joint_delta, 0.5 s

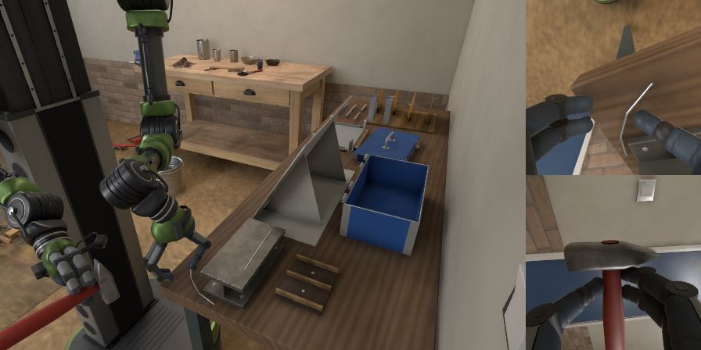R joints 2 -49 125 -33 -25 36, 364 -289 130, 96 -27 10, -8 8 99, 14, tips 0 -17 145, 12 14 146, -12 14 146. L joints -55 7 95 -38 -106 -67, 394 -110 15, 16 -18 -97, 48 88 -8, 38, tips 0 28 131, 12 -27 131, -12 -27 131. Torso joints 677. Base. Camera 802 -466 551, -42 76 -50, 88 48 -2

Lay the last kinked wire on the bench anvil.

R499500500499500501486t500526487i500475488m500478489 L515521482483507341499t500500500i500500500m500500500 B500500500
